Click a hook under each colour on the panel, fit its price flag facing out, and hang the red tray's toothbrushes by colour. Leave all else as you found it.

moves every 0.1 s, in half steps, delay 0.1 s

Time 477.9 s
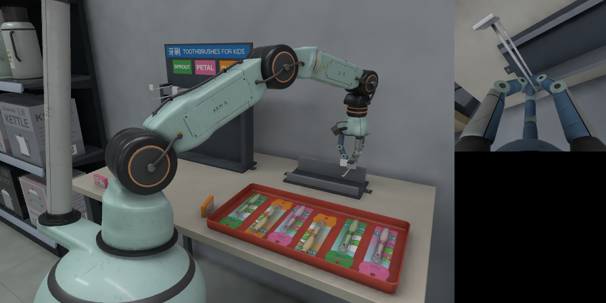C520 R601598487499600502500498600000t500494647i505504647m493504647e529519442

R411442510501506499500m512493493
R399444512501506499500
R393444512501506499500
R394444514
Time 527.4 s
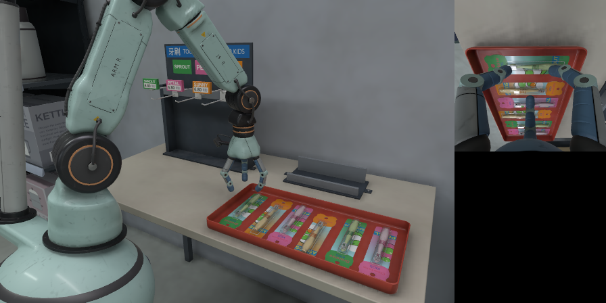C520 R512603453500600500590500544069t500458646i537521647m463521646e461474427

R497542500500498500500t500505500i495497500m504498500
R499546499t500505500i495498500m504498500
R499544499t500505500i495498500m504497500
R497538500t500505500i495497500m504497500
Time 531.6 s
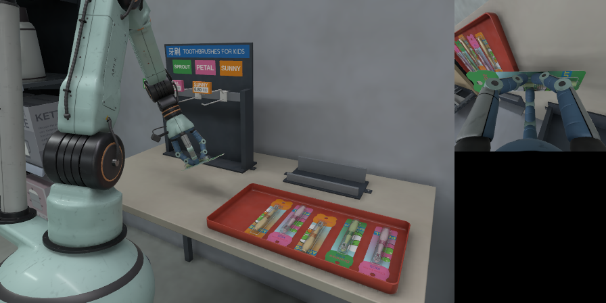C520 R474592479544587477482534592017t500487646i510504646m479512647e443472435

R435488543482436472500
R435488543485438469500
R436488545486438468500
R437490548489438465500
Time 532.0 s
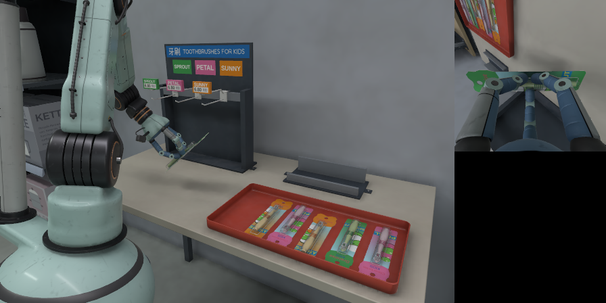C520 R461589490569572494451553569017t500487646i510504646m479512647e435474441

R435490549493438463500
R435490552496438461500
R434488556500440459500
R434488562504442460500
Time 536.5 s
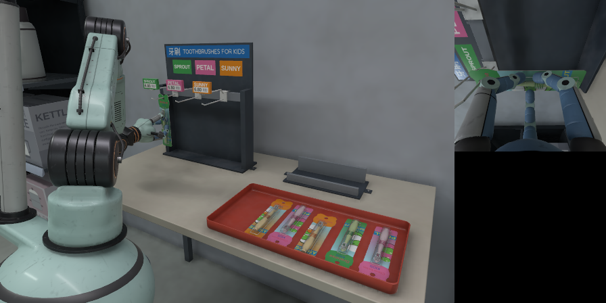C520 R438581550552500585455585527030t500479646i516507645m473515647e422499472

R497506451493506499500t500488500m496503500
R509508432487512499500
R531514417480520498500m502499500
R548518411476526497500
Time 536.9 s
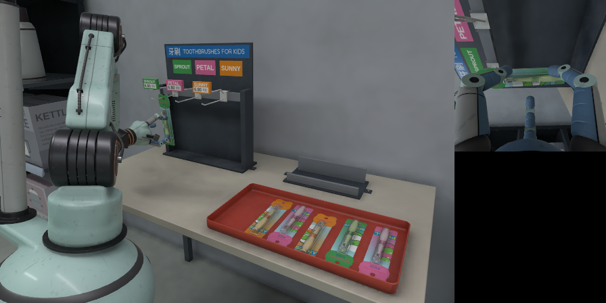C520 R438582539556504583457587525070t500457647i537521646m462522647e420496469

R560522406473532497500
R566522403472536498500
R567522401470538500500
R569524403472540501500
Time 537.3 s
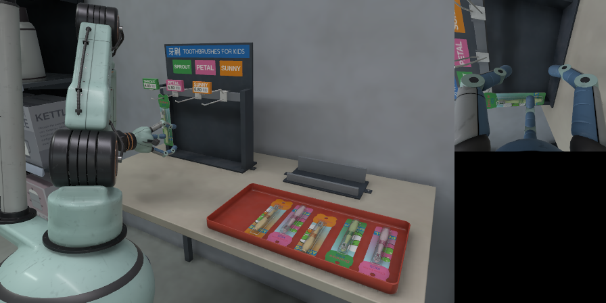C520 R450587519572517567464592516070t500457647i537521646m463522647e421491464

R570524404475544501500
R569522406476546502500
R569522406479552505500
R572522405482556505500
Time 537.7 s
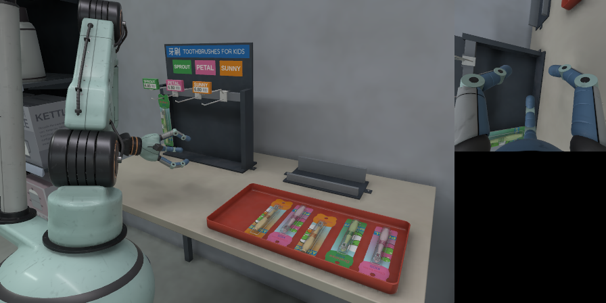C520 R465592497588527538467594509070t500457647i537521646m463522647e425489462

R575520408485560508500
R576520412490566510500
R574518418498568511500
R575516422502572510500
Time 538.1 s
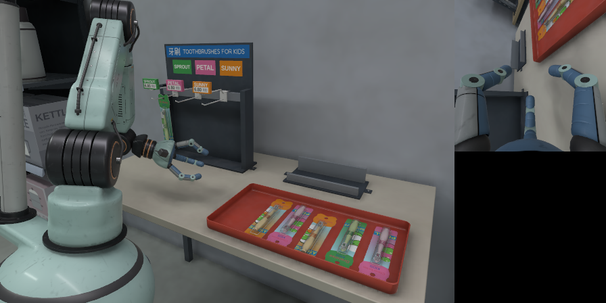C520 R481596476594534494467593514070t500457647i537521646m463522647e434490463

R574514427506572511500
R573512431512572511500
R570510437516570509500
R571508441519570506500
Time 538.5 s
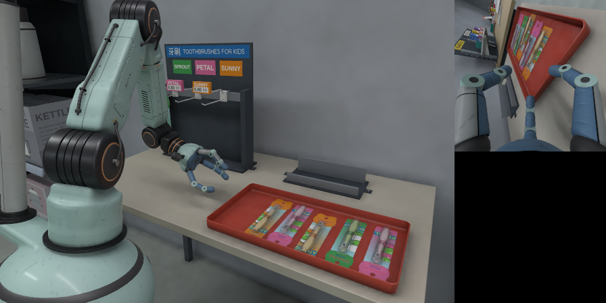C520 R497600458575543450472589535070t500457647i537521646m463522647e448490461

R572506444523568505500
R572504444524566503500
R573502445527564500500
R576502448531564499500
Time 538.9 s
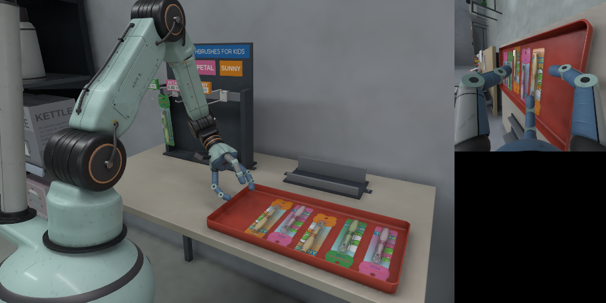C520 R511602444540556427493581558070t500457647i537521646m463522647e464490454

R582502448534562499500
R582500448534560496500
R584498447537560493500
R587498450539556490500
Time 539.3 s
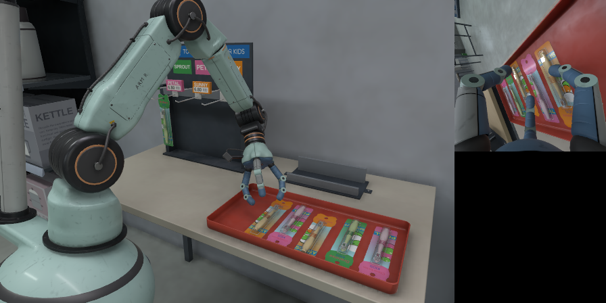C520 R527603433506573432527564572070t500457647i537521646m463522647e477490442

R590496450542554487500
R595496451542552484500
R602494453543552483500
R604494452546548480500
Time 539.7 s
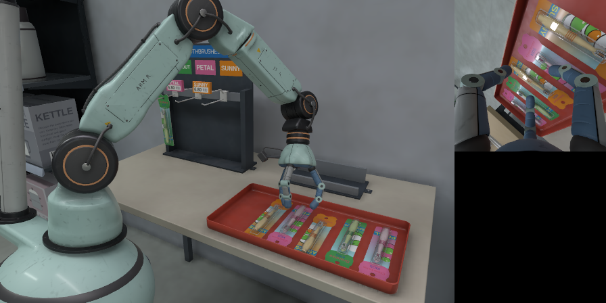C520 R546603423489591459562538569070t500457647i537521646m463522647e487491429

R598494457542542479500
R585496462536536479500
R563498474526524484500
R542500482517516488500
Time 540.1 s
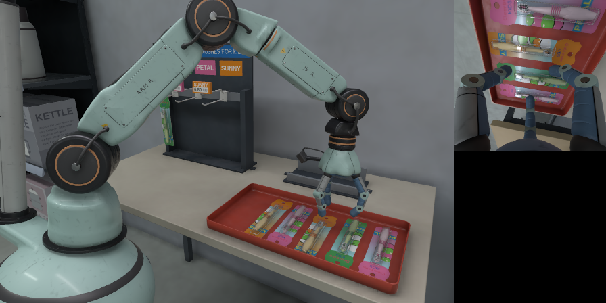C520 R568602414495600492586508551070t500457647i537521646m463522647e496494416

R520500494
hold
R499500501501500499500
hold
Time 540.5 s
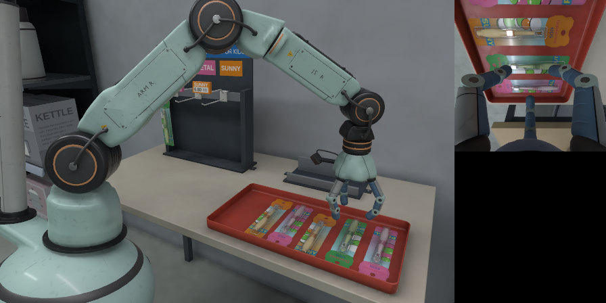C520 R574602412500600500590500544070t500457647i537521646m463522647e498495413

hold
hold
hold
R499510501t500505500i496498501m504497500
R499520501
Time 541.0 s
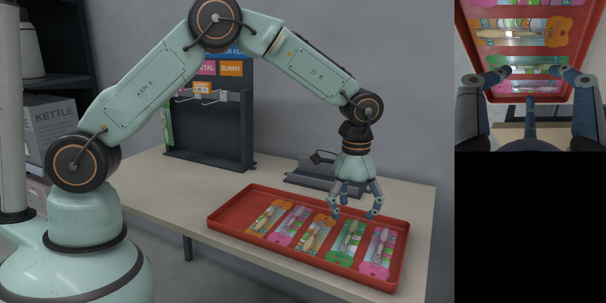C520 R573602412501600500590499544070t500457647i537521646m463522647e497495413

R501534501t500505500i496498500m504497500
R501544501t500506500i495498500m504498500
R500548500t500506500i495497500m504498500
R500546500t500506500m504498500
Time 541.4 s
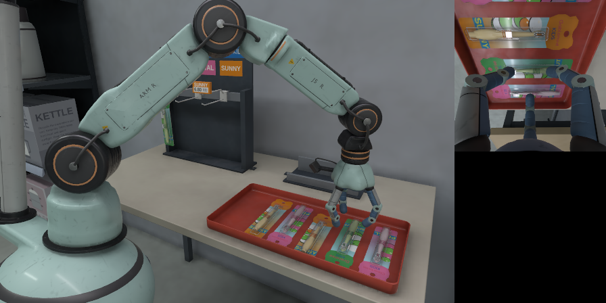C520 R573608412500600500590500544060t500463647i533519647m467519647e500498413

R500540500t500506500i496497500m504498500
R500534500t500506500i495497500m504498500
R500524500500500500500t500506500i495497500m504498500
R500514500t500506500i495498500m504498500
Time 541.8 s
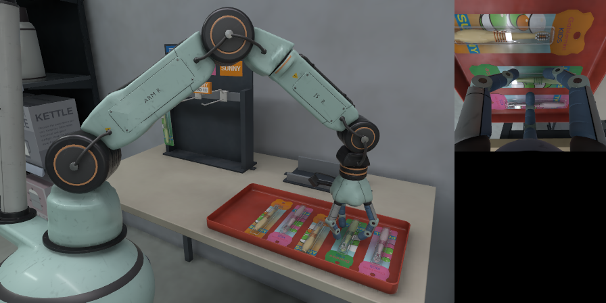C520 R573618412500600500590500544045t500472647i527515647m472516647e504503414

R500506500t500506500i495497500m504498500
Rt500506500i495497500m504498500
Rt500506500i495497500m504498500
Rt500506500i495497500m504497500
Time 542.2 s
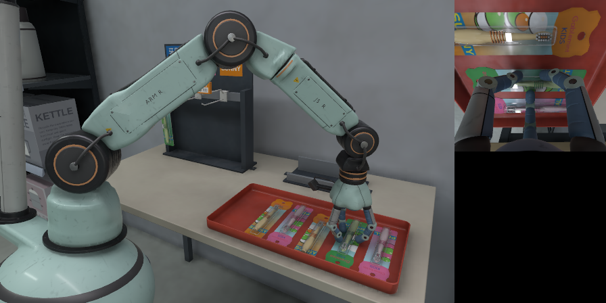C520 R573619412500600500590500544034t500478647i522513647m476514647e504503414

Rt500506500i495497500m504497500
Rt500506500i495497500m504497500
Rt500506500i495497500m500500499
Rt500507499i495497499m500500499
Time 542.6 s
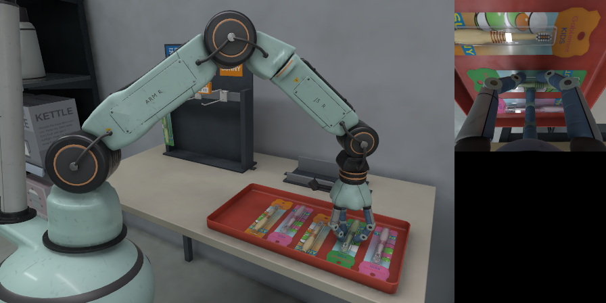C520 R573619412500600500590500544024t500484647i517509647m479513647e504503414

Rt500502499i495497500
Ri495497500
Ri495498500m500499500
Ri494497500
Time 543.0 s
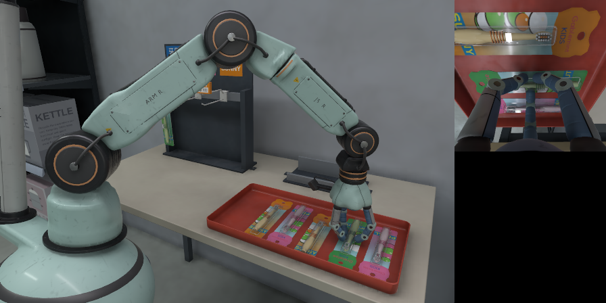C520 R573619412500600500590500544020t500487647i512506647m477514647e504503414

Ri494497500
Ri494497499
Rt500504498i495498496m505497498
Rt500505498i494498495m508496497
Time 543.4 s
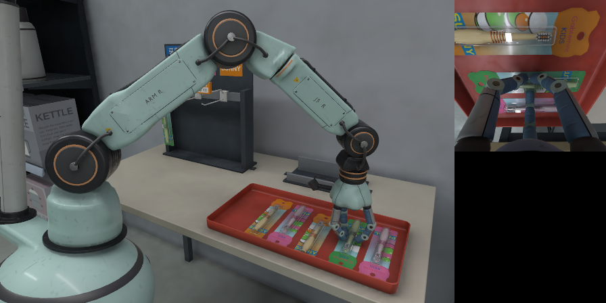C520 R573619412500600500590500544017t500487647i508503648m475514647e504503414

hold
Rt500503499i494498497
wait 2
R500492500
R500482500
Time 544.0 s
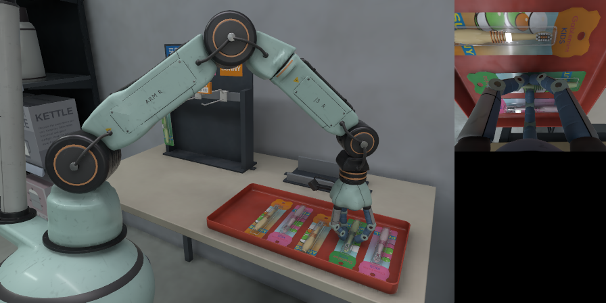C520 R573619412500600500590500544013t500490646i507502646m476513647e504503414

R496470504500498500500
R488462510501494499500
R473454526503486494500
R456456544503480491500
